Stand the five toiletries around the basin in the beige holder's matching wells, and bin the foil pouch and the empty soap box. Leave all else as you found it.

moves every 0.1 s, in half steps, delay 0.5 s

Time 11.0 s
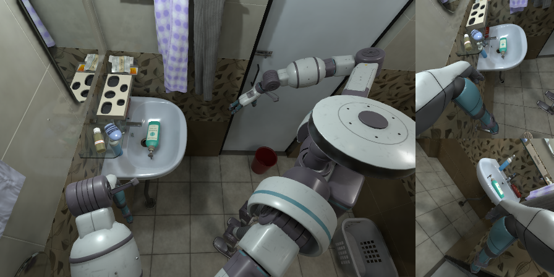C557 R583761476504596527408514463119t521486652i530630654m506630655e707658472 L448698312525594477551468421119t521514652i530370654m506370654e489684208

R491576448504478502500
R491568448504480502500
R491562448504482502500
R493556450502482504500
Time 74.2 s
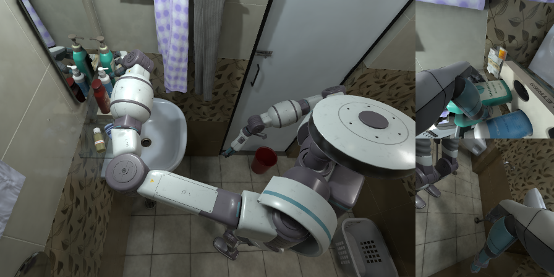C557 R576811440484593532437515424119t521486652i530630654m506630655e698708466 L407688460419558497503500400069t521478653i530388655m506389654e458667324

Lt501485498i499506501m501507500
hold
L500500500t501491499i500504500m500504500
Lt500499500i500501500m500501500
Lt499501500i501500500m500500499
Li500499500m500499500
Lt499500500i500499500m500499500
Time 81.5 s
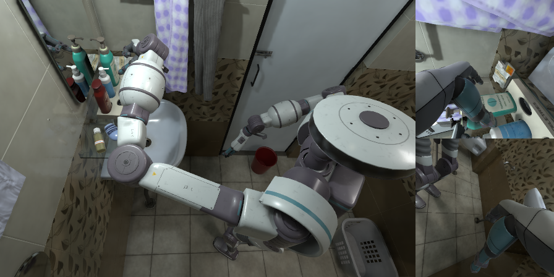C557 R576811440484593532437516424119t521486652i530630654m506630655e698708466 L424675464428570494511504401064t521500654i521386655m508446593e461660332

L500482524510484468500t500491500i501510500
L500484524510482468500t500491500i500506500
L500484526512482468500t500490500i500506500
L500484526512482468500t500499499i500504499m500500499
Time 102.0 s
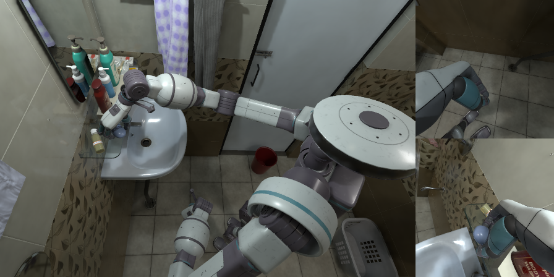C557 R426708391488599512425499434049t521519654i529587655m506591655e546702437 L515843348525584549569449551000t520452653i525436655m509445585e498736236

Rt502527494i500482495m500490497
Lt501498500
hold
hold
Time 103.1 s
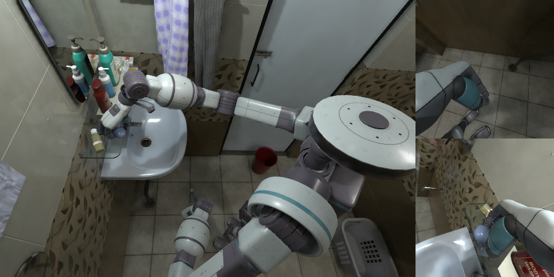C557 R426708391489599513425500434044t522523653i530586654m505589654e545701437 L515843348525584549569449551000t520452653i525436655m509445585e498737236

R516488510474524514500 L500500500
R516488510474524514500e542536527
R516488512476524514500e545522539
R516486516476524514500e547516541
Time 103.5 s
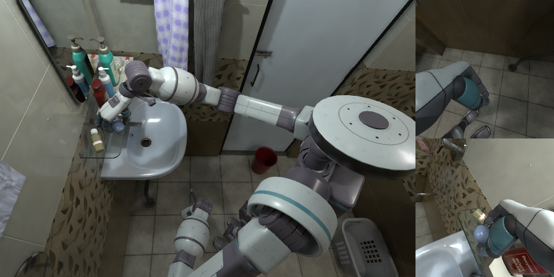C557 R427696391484599505419490442044t522523653i530586654m505589654e548702440 L515843348526584549569449551000t520452653i525436655m509445585e498736236

R516492516474522512500e548520537
R516490518474522514500e548516537
R514490520476524514500e548518533
R514492524476524514500e542532517
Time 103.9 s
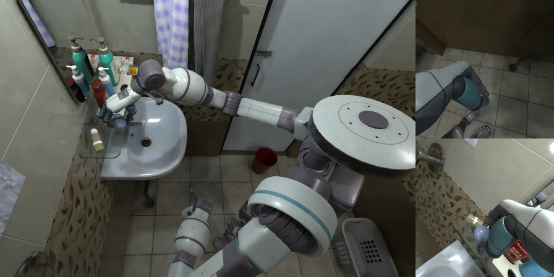C557 R430693393474596490412472461044t522523653i530586654m505589654e556710446 L515843348525584549569449551000t520452653i525436655m509445585e498736236

R514494526474524512500e538548499
R514494532474524512500
R511492540476524514500
R509496548476524512500
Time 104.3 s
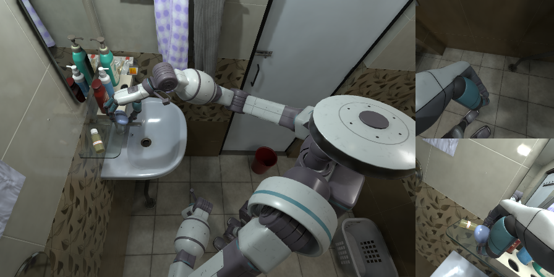C557 R433690397462590478411458484044t522523653i530586654m505589654e567714453 L515843348525584549569449551000t520452653i525436655m509445585e498736236

R507498558476526512500
R505498568476526512500
R501502570476526510500
R499502566476526510500
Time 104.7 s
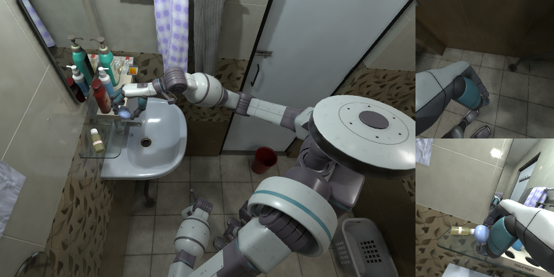C557 R435687403449580469414449509044t522523653i530586654m505589654e575724452 L515842348525584549569449551000t520452653i525436655m509445585e498736236

R497502558476526510500e512534474
R495502550476526510500e514522488
R495498546474526512500e510516490
R495502542474524510500e508516488
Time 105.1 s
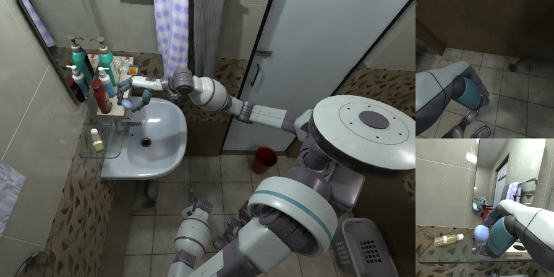C557 R436686416437570466423447535044t522523653i530586654m505589654e580734448 L515843348525584549569449551000t520452653i525436655m509445585e498736236

R493502538476524510500e502516482
R492498536476526510500e498510486
R492500532474526510500e498504494
R492502532474524510500e498500500
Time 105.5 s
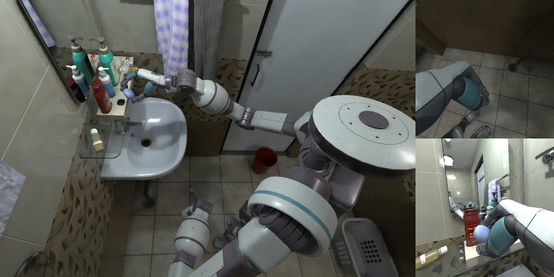C557 R435686428426558467436451559044t522523653i530586654m505589654e583740444 L515842348525584549569449551000t520452653i525436655m509445585e498736236

R492500530474524510500t500527494m501490498e496496502
R492500528474526510500e492494502 Lt501499499
R492500526474526510500e490490502
R490500524474524510500e486486504
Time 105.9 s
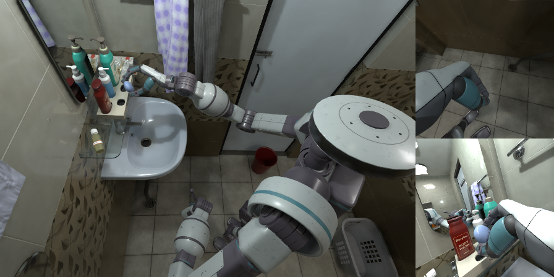C557 R433685437416546471452460578044t522523653i530586654m505589654e584742442 L515842348525584549569449551000t520452653i525436655m509445585e498736236

R490496524474524510500e484480508
R488502524474524510500e482480510
R484508524476522508500e480482506 Lt501498500
R480518520480518506500t503527494e480486500
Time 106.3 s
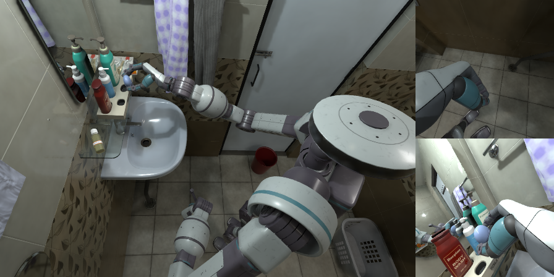C557 R431685444408534479470475592044t521523653i530586654m506589655e583741443 L515843348525584548569449551000t520452653i525436655m509445585e498736236

R476526514488512504500e484494492
R476532508494506502500e488502486
R484520504e492504490
R496506500e496502496
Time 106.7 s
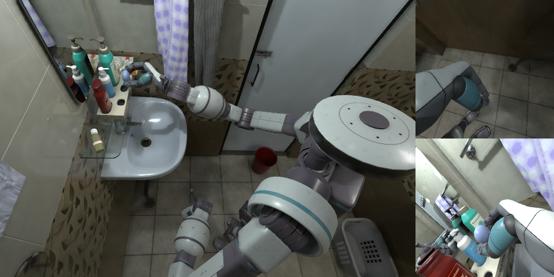C557 R428685450403524490488492599044t520523653i530586654m506590655e579737444 L515843348525584548569449551000t520453652i526436655m509445585e498737236

Re500500498
hold
hold
hold
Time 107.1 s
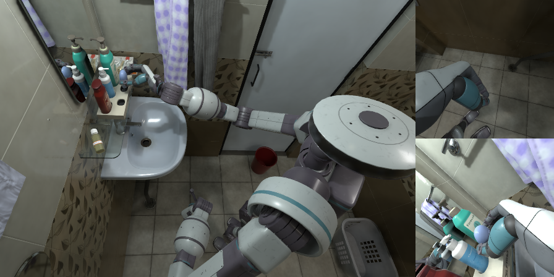C557 R423690453402521496496500600044t521523653i530586654m506589655e576736442 L515843348525584549569449551000t520452653i526436655m509445585e498736236

hold
hold
R498500502496502500500e498492508 Lt501497499
R496502502492502500500e498486514
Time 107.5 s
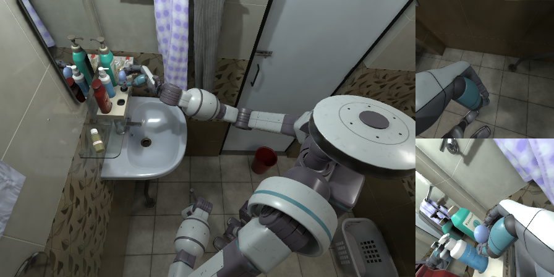C557 R423690453402521496496500600044t521523653i530586654m506589655e576736442 L515842348525584549569449551000t520452653i526436655m509445585e498736236

R494502502492500500500e498484516
R494504500492500500500e498486514
R496506500492500498500
R496506500494500498500
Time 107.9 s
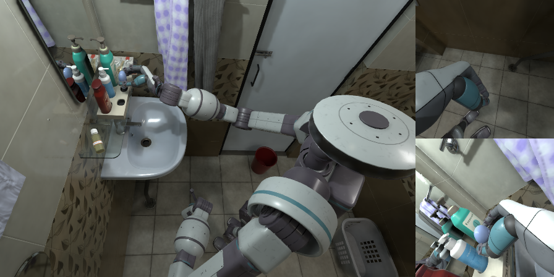C557 R423690453402521496496501600044t521523653i530586654m506589655e576736442 L515843348525584549569449551000t520452653i526436655m509445585e498736236

R498506500
R500510500
R500510500 Lt501498500
R500512500
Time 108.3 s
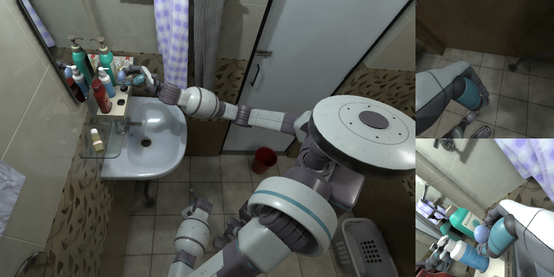C557 R422691453402521495497507600044t521523653i530586654m506589655e575733445 L515843348525584548569449551000t520452652i525436655m509445585e498737236

R500512500
R500512500
R500510500
R500512500
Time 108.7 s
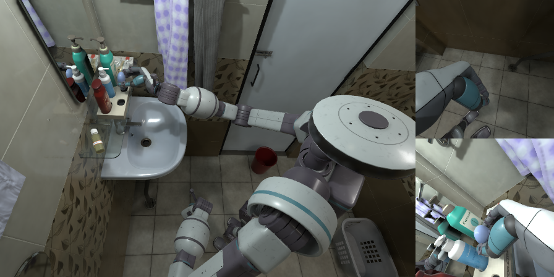C557 R422693453402522495497509600044t521523653i530586654m506589655e575734444 L515843348525584549569449551000t520452652i525436655m509445585e498736236

R500512500t504527494
R500512500
R500510500e504502502
R500510500e504500502
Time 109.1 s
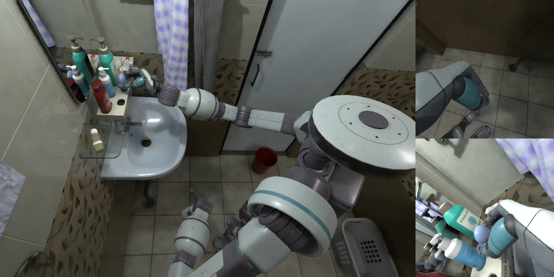C557 R421696453402521495497509600044t521523653i530586654m506589655e576735444 L515843348525584549569449551000t520452653i525436655m509445585e498736236

R500510500e504502498
R498512498e504504498
R498512498498500500500
Rt500527494
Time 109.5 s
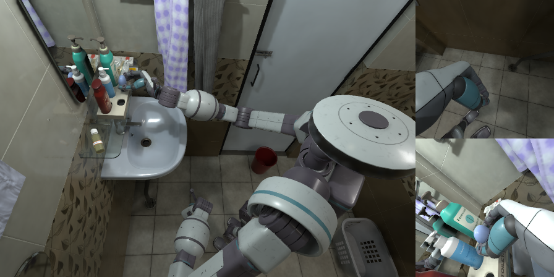C557 R422698453402522495497509600044t523523653i530586654m506589655e577736443 L515843348525584548569449551000t520452653i525436655m509445585e498737236

R498500500500500500500
hold
hold
R498502500
